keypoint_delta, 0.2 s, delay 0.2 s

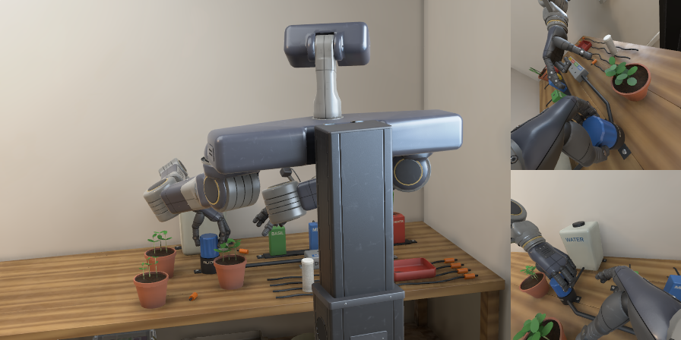R -12 615 2022, -71 70 -12, -17 0 98, 96, tips 15 -12 123, 23 106 124, 6 106 125, -9 40 66, -21 39 59. L -171 664 2047, -9 100 0, -100 -9 4, 50, tips 15 -13 124, 21 -78 126, 4 -79 125, -12 -75 122, -27 -77 109. Base. Camera 754, -1 21 98, 100 5 0

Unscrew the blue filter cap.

R499500500t500500500i500500500l500500500 L499500508532501452475499519t504456486i499524494m500512497r500503500l500502500 B500500500
